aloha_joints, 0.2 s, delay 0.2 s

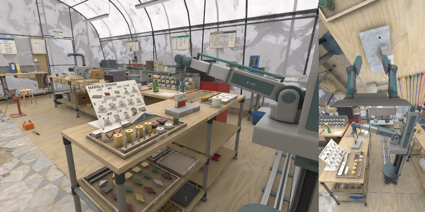R joints -1 105 112 120 0 -105 107, 720 15 1060, 0 -1 -100, 96 -27 1, 54. Torso joints 621. Base. Camera -16 1086 1294, 64 -72 -27, -75 -66 0
[-0.024, 1.829, 0.112, 0.120, -0.006, -1.825, 1.867, 0.56, 0.621, 0.000, 0.000, 0.000]

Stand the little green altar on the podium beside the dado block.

[-0.192, 1.792, 0.085, 0.093, 0.000, -1.795, 2.320, 0.56, 0.621, 0.000, 0.000, 0.000]
